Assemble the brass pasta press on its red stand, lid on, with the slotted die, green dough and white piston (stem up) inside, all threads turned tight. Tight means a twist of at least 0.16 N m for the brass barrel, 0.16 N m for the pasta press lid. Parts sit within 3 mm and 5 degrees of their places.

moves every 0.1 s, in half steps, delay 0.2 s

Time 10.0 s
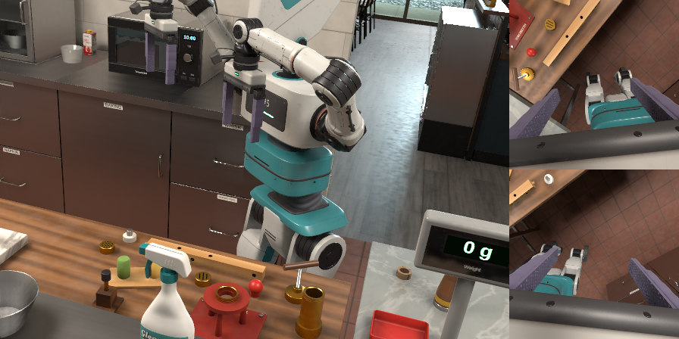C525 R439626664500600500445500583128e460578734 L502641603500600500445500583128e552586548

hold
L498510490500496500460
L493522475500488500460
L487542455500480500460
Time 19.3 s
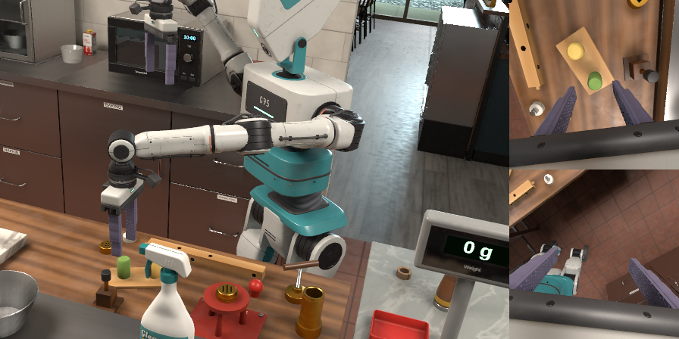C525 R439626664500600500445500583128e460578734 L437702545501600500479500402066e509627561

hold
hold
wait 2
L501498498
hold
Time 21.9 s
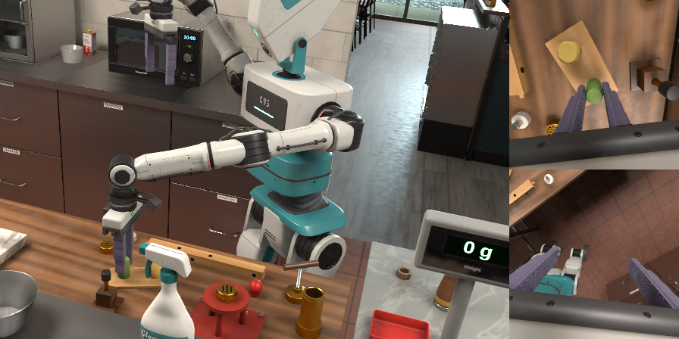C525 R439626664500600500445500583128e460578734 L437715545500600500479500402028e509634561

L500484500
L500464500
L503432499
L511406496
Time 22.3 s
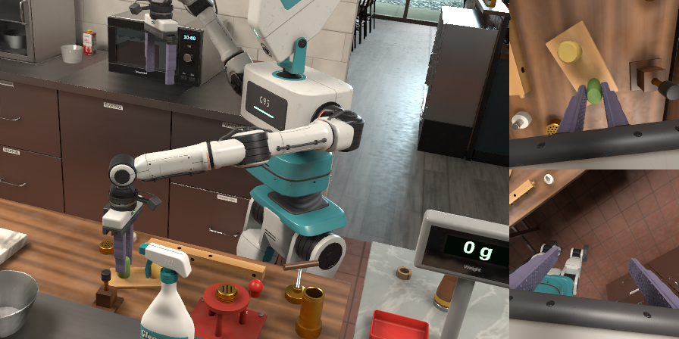C525 R439626664500600500445500583128e460578734 L437711545500600500479500402027e509632560

L532398482e536428468
L557410466
L583438451
L599468443
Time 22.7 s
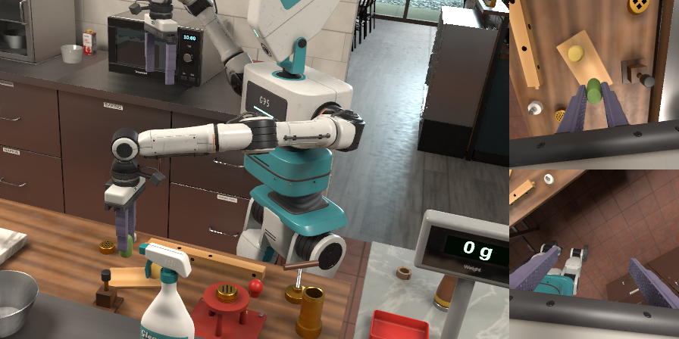C525 R439626664500600500445500583128e460578734 L441693542500600500479500402027e518617553

L606488438
L608496439
L610500439
L608500439
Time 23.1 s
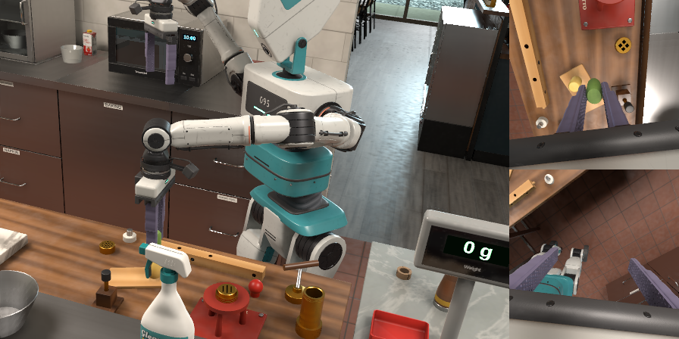C525 R439626664500600500445500583128e460578734 L463686530499600500479500402027e541611539

L608498439e597498473
L606498440
L593500447
L576504457
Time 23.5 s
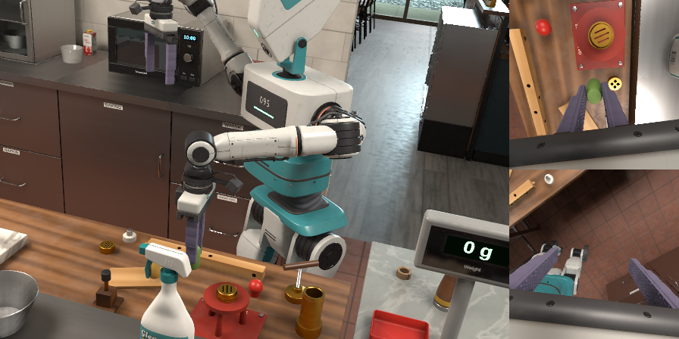C525 R439626664500600500445500583128e460578734 L487686516499600500479500402027e564612532

L547512473
L523518488
L509512495
L501504498
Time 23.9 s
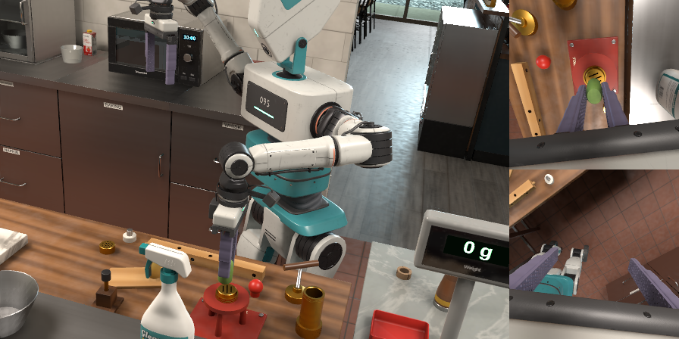C525 R439626664500600500445500583128e460578734 L502688508499600500479500402027e574615531

hold
hold
hold
hold
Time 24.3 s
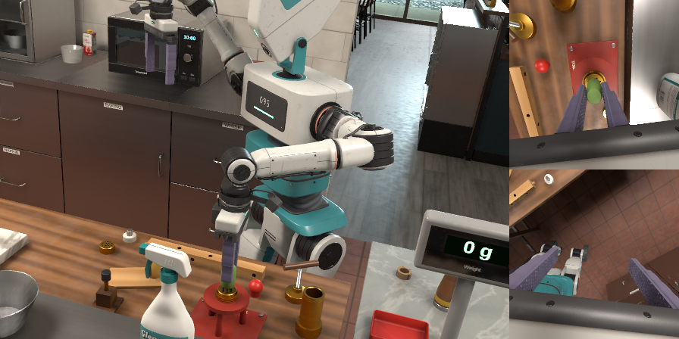C525 R439626664500600500445500583128e460578734 L502689508500600500479500402027e573615531

L499500502
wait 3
L500504500
L500508500
L500510500
L500510500
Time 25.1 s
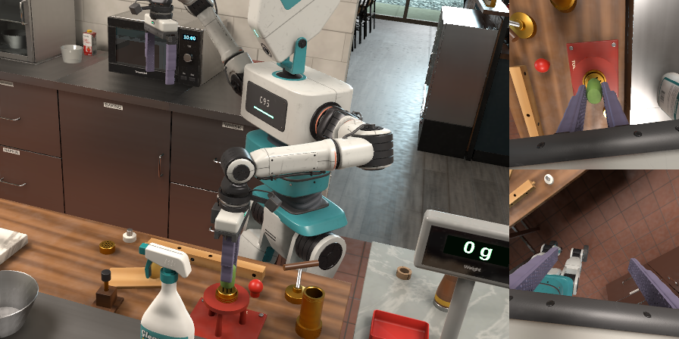C525 R439626664500600500445500583128e460578734 L502689508500600500479500402027e573615531

hold
L500502500500500500520
hold
hold
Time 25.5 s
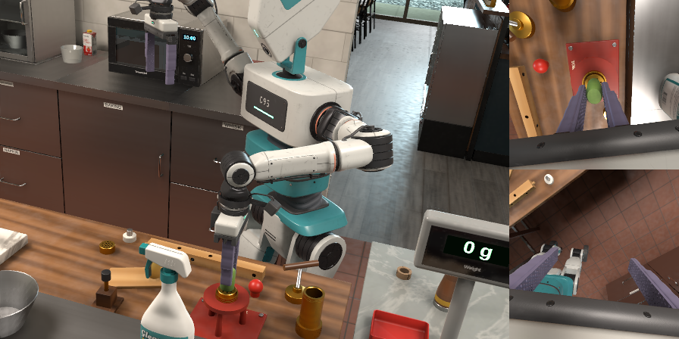C525 R439626664500600500445500583128e460578734 L502691508500600500479500402027e573616530

hold
hold
hold
L500486500500488500500
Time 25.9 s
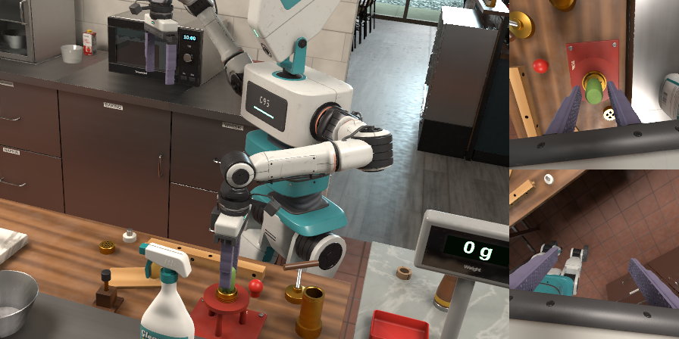C525 R439626664500600500445500583128e460578734 L502691508500600500479500402047e573616530

L503470499500474500500
L513452499500456500500
L532446501500440500537
L563464502500426500500
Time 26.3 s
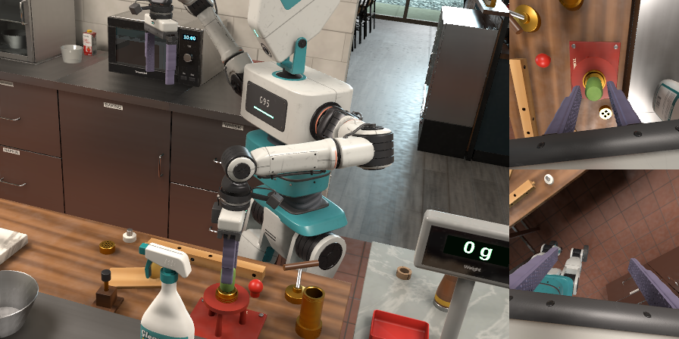C525 R439626664500600500445500583128e460578734 L504683508500600500505500400047e575614531

L591490501501414498500
L609508500501406498500
L613514502501402498500
L615518503501402498500
